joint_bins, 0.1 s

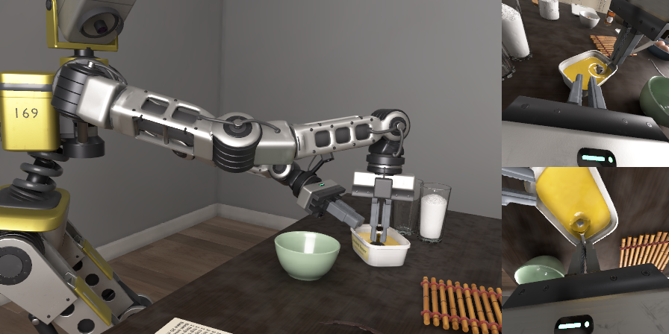R joints 72 28 -43 39 45 -102 -60, 589 -375 67, -4 -9 -100, 87 -49 1, 6. L joints 58 -21 -59 33 64 -18 153, 597 -263 60, 52 -77 -36, -83 -56 0, 12. Torso joints 307. Camera 117 -1179 372, 25 95 -20, 97 -25 4

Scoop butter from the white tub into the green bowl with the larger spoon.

130 125 128 124 128 129 127 0 128 128 128 128 128 128 128 28 128
